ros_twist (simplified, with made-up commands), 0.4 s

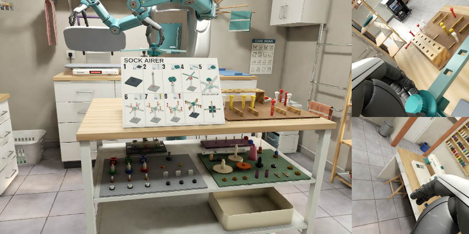R 390 -551 1311, 0 0 -100, 100 0 0, 96, tips 15 -12 123, 21 106 124, 4 106 125. L 433 154 1197, -1 -1 -100, 72 -70 0, 26, tips 15 -26 124, 24 -67 125, 6 -66 125. Base. Camera 1560 1115 1208, -78 -56 -27, -59 81 2

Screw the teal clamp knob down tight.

right_twist: {linear: {x: 0.000, y: 0.000, z: 0.000}, angular: {x: 0.00, y: 0.00, z: 0.00}}
right_gripper: {position: 0.096}
right_thumb: {thumb_x: 0.000, thumb_y: 0.000, thumb_z: 0.000}
right_index: {index_x: 0.000, index_y: 0.000, index_z: 0.000}
right_middle: {middle_x: 0.000, middle_y: 0.000, middle_z: 0.000}
left_twist: {linear: {x: -0.001, y: -0.001, z: 0.000}, angular: {x: 0.01, y: 0.00, z: -0.27}}
left_gripper: {position: 0.028}
left_thumb: {thumb_x: 0.005, thumb_y: 0.036, thumb_z: 0.007}
left_index: {index_x: -0.001, index_y: -0.019, index_z: 0.003}
left_middle: {middle_x: 0.000, middle_y: -0.020, middle_z: 0.005}
cmd_vel: {linear: {x: 0.000, y: 0.000}, angular: {z: 0.000}}
